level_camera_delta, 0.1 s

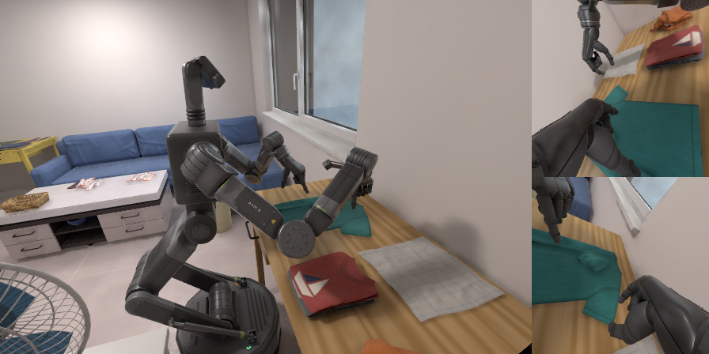R 289 445 772, 0 100 0, 39 0 92, 24, tips 15 20 125, 15 73 126, 7 44 74, -10 40 66, -22 39 59. L 91 454 934, 0 100 0, -84 0 54, 71, tips 15 12 123, 15 -104 124, 6 -44 76, -10 -40 67, -21 -38 63. Base. Camera 1362, -3 39 92, 100 7 0

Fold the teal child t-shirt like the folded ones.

R500500500500500500501t500500500i500500500m500500500r500500500l500500500 L500500500500500500501t500500500i500498500m500501498r500500499l501499497 B500500500
